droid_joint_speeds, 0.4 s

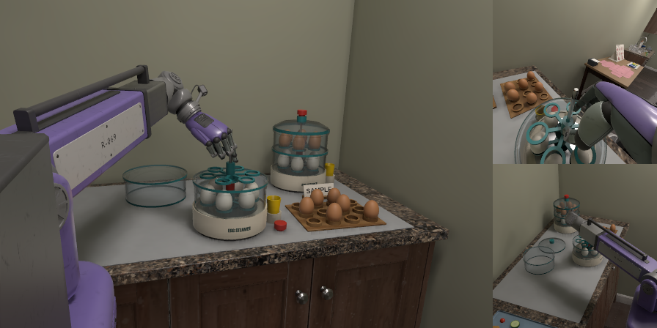R joints 26 98 101 -47 -100 127, 512 -399 197, 18 -41 -89, -89 -46 3, 16, tips 15 23 122, 15 72 123, 6 36 86, -8 31 78, -18 32 70. Torso joints 698. Base. Camera -388 -167 440, 92 -29 -27, -29 -96 3

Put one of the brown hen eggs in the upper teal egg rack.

[0.00, 0.01, -0.001, 0.00, -0.01, 0.00, 0.78, 0.000, -0.008, 0.002, 0.000, 0.012, 0.000, 0.001, 0.006, 0.012, 0.000, 0.000, 0.000, 0.000, 0.000, 0.000, 0.000, 0.000, 0.000, 0.000]
